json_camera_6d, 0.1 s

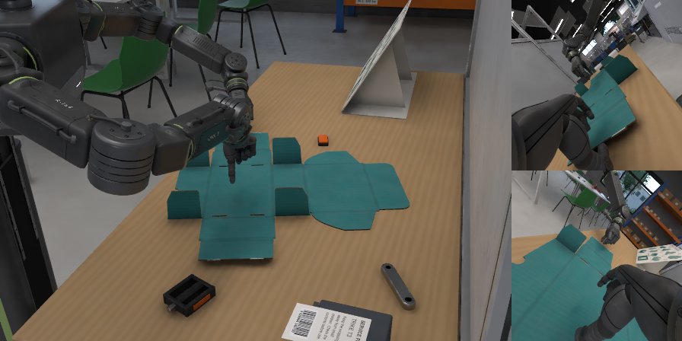R -45 -3 1245, 4 87 50, 14 -50 86, 48, tips 13 -2 103, 13 81 104, 5 37 63, -8 34 56, -18 33 50. L -50 -106 1529, 8 98 16, -11 -15 98, 28, tips 13 -12 91, 13 -67 91, 5 -37 63, -8 -34 56, -18 -33 50. Base. Camera 664, -4 -88 -48
{"right": {"position": [-0.045, -0.003, 1.245], "rotation": [-0.990, -0.035, 0.137, 0.136, -0.499, 0.856], "gripper": 0.048, "thumb": [0.013, -0.002, 0.103], "index": [0.013, 0.081, 0.104], "middle": [0.005, 0.037, 0.063], "ring": [-0.008, 0.034, 0.056], "little": [-0.018, 0.033, 0.050]}, "left": {"position": [-0.050, -0.106, 1.529], "rotation": [-0.991, 0.096, -0.098, -0.112, -0.147, 0.983], "gripper": 0.028, "thumb": [0.013, -0.012, 0.091], "index": [0.013, -0.067, 0.091], "middle": [0.005, -0.037, 0.063], "ring": [-0.008, -0.034, 0.056], "little": [-0.018, -0.033, 0.050]}, "base": [0.000, 0.000, 0.000]}

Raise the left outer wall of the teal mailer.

{"right": {"position": [-0.043, 0.017, 1.289], "rotation": [-0.989, -0.031, 0.143, 0.140, -0.480, 0.866], "gripper": 0.048, "thumb": [0.013, -0.002, 0.103], "index": [0.013, 0.081, 0.104], "middle": [0.005, 0.037, 0.063], "ring": [-0.008, 0.033, 0.055], "little": [-0.018, 0.033, 0.050]}, "left": {"position": [-0.050, -0.106, 1.530], "rotation": [-0.991, 0.096, -0.098, -0.112, -0.147, 0.983], "gripper": 0.028, "thumb": [0.013, -0.012, 0.090], "index": [0.013, -0.067, 0.091], "middle": [0.005, -0.037, 0.062], "ring": [-0.009, -0.034, 0.056], "little": [-0.017, -0.033, 0.050]}, "base": [0.000, 0.000, 0.000]}
